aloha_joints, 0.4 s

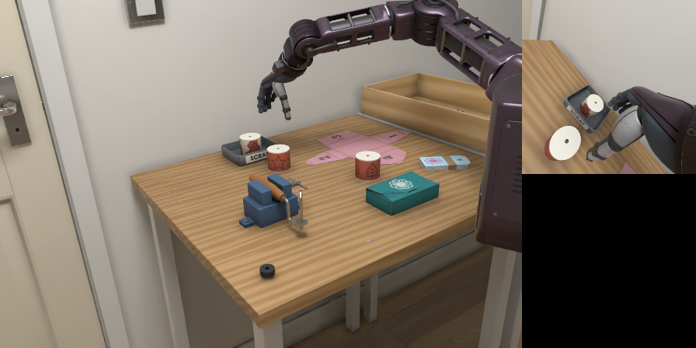R joints 119 38 -120 83 -100 62 -117, 626 -214 129, 1 0 -100, 96 -27 1, 76, tips 13 -5 104, 18 83 105, 3 84 105, -11 84 102, -23 84 88. Torso joints 507. Base. Camera 29 728 476, 52 -75 -41, -84 -54 -7
[2.070, 0.664, -2.092, 1.440, -1.744, 1.084, -2.036, 0.95, 0.013, -0.005, 0.104, 0.018, 0.083, 0.105, 0.003, 0.084, 0.105, -0.011, 0.084, 0.102, -0.023, 0.084, 0.088, 0.507, 0.000, 0.000, 0.000]

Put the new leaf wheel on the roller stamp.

[2.098, 0.728, -2.090, 1.555, -1.753, 1.085, -2.038, 0.95, 0.013, -0.006, 0.104, 0.018, 0.083, 0.105, 0.003, 0.084, 0.105, -0.011, 0.084, 0.102, -0.023, 0.084, 0.088, 0.507, 0.000, 0.000, 0.000]
